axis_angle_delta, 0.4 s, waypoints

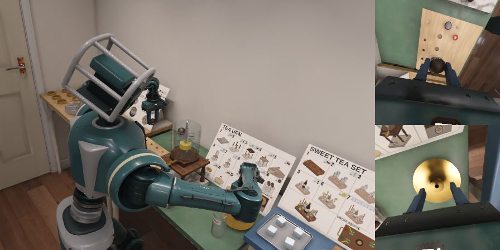R 524 -193 56, 1 0 -100, 21 -98 0, 60. L 378 402 239, 1 0 -100, -98 -21 -1, 37. Base. Camera -192 -808 907, 49 74 -45, 85 -52 7

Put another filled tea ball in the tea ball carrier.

right position: 0.0 0.0 0.0
left position: 1.0 -5.5 7.8; rotation: -0.04 0.99 -0.16 0.3; gripper: 3.5
